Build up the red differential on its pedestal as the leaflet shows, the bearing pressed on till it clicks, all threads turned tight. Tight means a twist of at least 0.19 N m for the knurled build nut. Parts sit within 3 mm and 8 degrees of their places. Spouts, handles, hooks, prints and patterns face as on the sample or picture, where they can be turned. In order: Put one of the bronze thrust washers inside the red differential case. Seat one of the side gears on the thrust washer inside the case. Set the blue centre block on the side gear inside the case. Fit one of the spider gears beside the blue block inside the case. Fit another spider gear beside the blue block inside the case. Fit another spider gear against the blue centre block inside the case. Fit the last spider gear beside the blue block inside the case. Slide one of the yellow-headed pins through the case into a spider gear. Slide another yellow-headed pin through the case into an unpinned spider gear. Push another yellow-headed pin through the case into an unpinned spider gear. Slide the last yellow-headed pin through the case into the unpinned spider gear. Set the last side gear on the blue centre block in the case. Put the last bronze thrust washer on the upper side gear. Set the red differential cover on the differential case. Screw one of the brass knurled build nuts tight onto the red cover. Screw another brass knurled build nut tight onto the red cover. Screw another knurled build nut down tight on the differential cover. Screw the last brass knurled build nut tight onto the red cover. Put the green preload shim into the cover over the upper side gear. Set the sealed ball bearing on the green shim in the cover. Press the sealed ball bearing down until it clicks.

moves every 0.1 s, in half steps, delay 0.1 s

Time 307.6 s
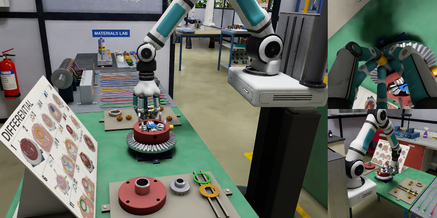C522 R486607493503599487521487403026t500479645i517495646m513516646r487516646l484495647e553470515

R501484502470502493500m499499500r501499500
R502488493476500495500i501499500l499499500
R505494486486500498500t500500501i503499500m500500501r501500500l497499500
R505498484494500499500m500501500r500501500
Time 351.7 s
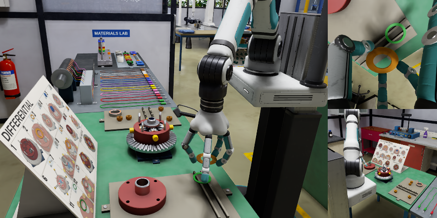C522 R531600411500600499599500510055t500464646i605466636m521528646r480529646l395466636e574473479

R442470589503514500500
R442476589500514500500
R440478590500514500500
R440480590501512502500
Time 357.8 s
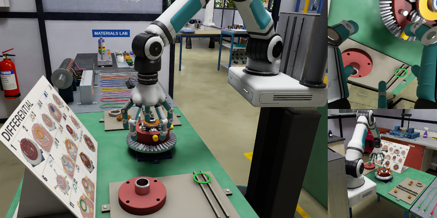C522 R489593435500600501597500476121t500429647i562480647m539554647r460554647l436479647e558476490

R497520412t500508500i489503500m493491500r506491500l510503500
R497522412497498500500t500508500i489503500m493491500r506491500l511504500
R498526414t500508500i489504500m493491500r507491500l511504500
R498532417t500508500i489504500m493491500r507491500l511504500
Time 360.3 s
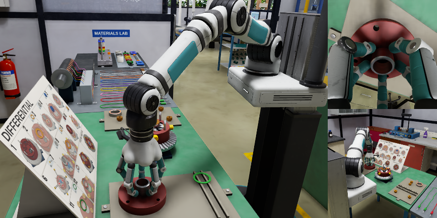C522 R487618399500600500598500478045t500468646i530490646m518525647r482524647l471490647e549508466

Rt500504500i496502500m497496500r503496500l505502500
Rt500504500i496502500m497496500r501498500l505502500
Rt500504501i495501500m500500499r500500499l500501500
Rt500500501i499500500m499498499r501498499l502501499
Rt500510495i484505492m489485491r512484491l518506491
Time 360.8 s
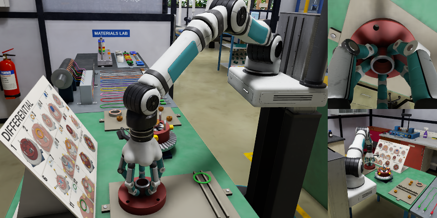C522 R487618399500600500598500478039t500473647i526492647m516523647r483523647l474492647e549508466

Rt500521487i471509481m480473480r520472480l532510480
Rt500525484i465511475m477469474r523469474l536512474
Rr522470475
R502490503t500525485i465511475m478469475l536512474
R502482503m477469474r523469474
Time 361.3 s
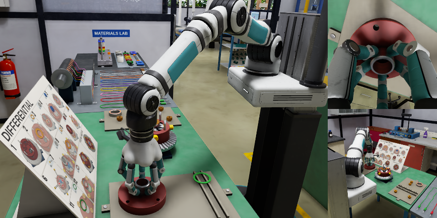C522 R488618398500600500598500478034t500475645i525493646m515521646r485520646l477492646e549509466

R501468502t500527483i462511472m476467471r524468471l538513471
R500450500t500528482i461511471m476467470r524467470l539513470
R500420500
R502398503498498501500
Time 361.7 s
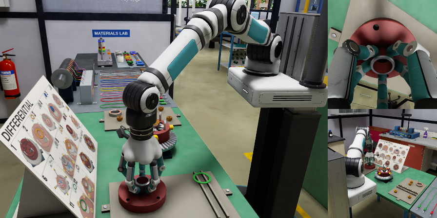C522 R488615399500600500598500478034t500475645i525493646m515521646r485520646l477492646e550506467

R504378519
R504382539500496500500
R505402566
R505428586500496500500
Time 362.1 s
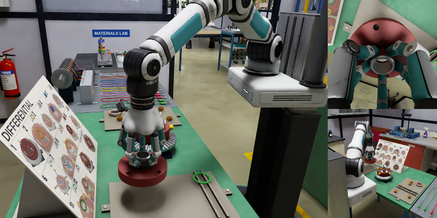C522 R488595402500600499598500480034t500475645i525493646m515521646r485520646l477492646e554493473

R506442601
R507450602500496500500
R506456605
R506460605503496500500
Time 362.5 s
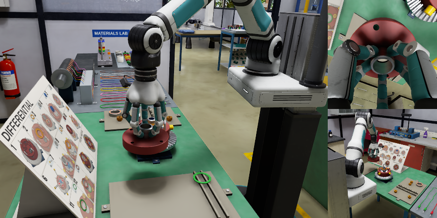C522 R489584422500600499598500482034t500475645i525493646m515521646r485520646l477492646e558478485

R508464607
R508466607500498500500
R506468608500498500500
R508472607500496500500
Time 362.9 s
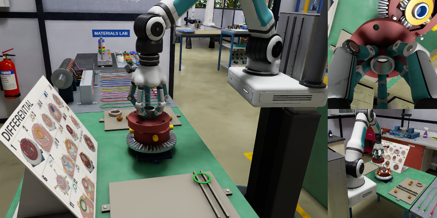C522 R490579444500600499599500484034t500475645i525493646m515521646r485520646l477492646e564468498

R508488601
R506504591502496499500
R504518562
R502522529501498502500
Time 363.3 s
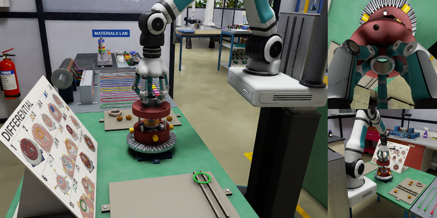C522 R491579465500600499599500487034t500475645i525493646m515521646r485520646l477492646e568463507

R503510508
hold
R503486500500500500500
hold
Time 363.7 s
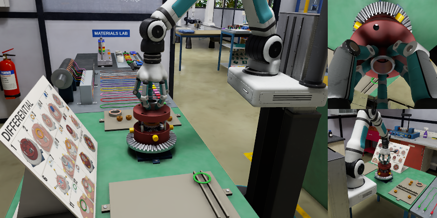C522 R491584469500600500599500487034t500475645i525493646m515520646r486520646l477492646e567463508

R501488502
R501492502
R501498502499500498500
R503498500
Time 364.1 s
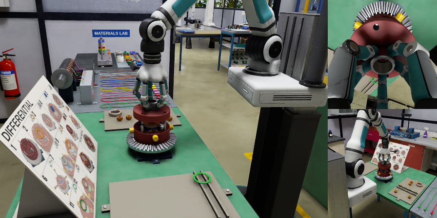C522 R491584469500600500599500488034t500475645i525493646m515520646r486520646l477492646e566463507

R501496502
R501494502
R502494503
R502496503
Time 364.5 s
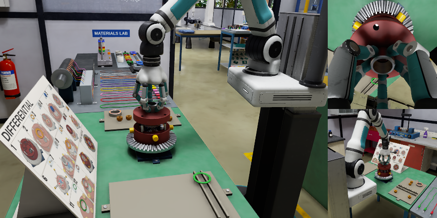C522 R491587469501600499599499488034t500475645i525493646m515520646r486520646l477492646e565464507

R502498503
R501496502
hold
hold
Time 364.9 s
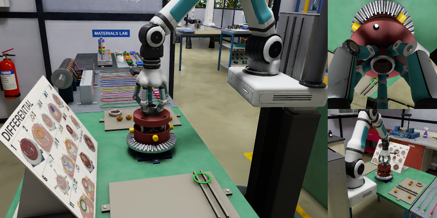C522 R491589469501600499599499488034t500475645i525493646m515520646r486520646l477492646e564465506

hold
R502496503
R502508503
R502514503
R501512502
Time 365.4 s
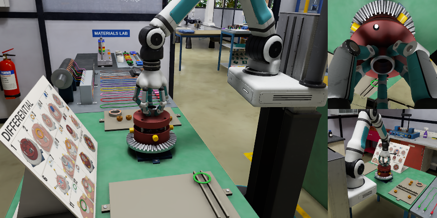C522 R491591469501600499599499488034t500475645i525493646m515520646r486520646l477492646e563466506

R504506502
R504512502t500521488i469509480m480473479r519473479l531510479
Rt500508497i488504495m493490495r507490495l512504495
Rt500499500i500500501m500500501r500500501l500500501
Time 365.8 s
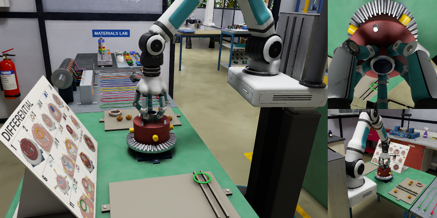C522 R491595469500600499599500488034t500475645i525493646m515521646r485520646l477492646e561467505

Ri501500500m500501500r500501500l499500500
Rt500500499m500500499r500500499
Rt500500499i500500499m500500499r500500499l500500499
Rt500498499i502499499m501502499r499502499l498500499
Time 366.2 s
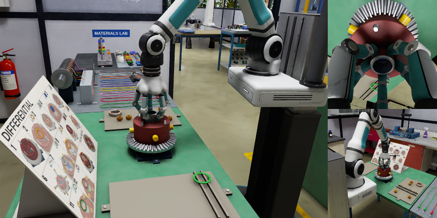C522 R491595469500600499599499488039t500472646i527492647m516522647r484522647l474491647e561467505

Rt500495500i504498499m503504499r497505499l494498499
Rt500494501i505498500m503505500r496506500l493498500
R501498502t500496501i503499500m502503500r497504500l496499500
Rt500499501i501499501m501501501r499501501
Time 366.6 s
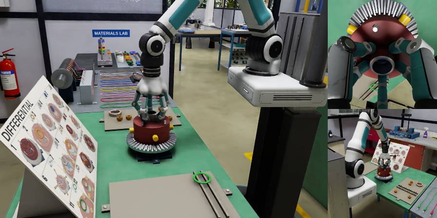C522 R491596469501600499599499488049t500467646i531490646m519526646r481526646l469490646e561467505

hold
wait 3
R502476503
R502454506t500502500i498501500m499499500r501498500
R506446521500502500500t500505500i495502500m497496500r503496500l504501501
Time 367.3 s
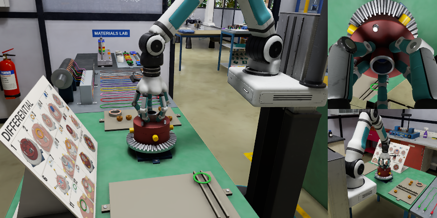C522 R491594469501600499599499488050t500467647i531490647m519526647r481527647l469490646e561467505

R514458542500506500500t500505500m497496500r503496500
R522484569500510500500t500505500i495502500m497496500r503496500l504501500
R528508591500512500500t500502500i499500500m499499500r501499500
R531522602500512500500t500507497i491503496m494492496r506492496l510503496
